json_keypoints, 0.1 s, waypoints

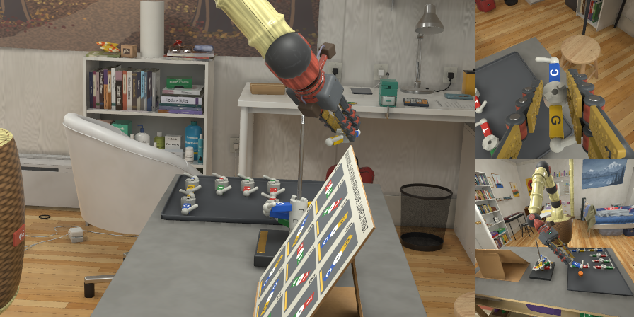R 825 169 213, 43 69 -58, 85 -53 0, 30. Camera 696 -1428 527, -5 97 -24, 100 6 3
{"arm": {"points": [773.2, 85.6, 283.0, 803.3, 181.9, 213.3, 846.2, 155.4, 213.4]}}

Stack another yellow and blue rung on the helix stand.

{"arm": {"points": [772.7, -9.7, 361.8, 818.1, 77.1, 291.7, 835.0, 65.7, 291.6]}}
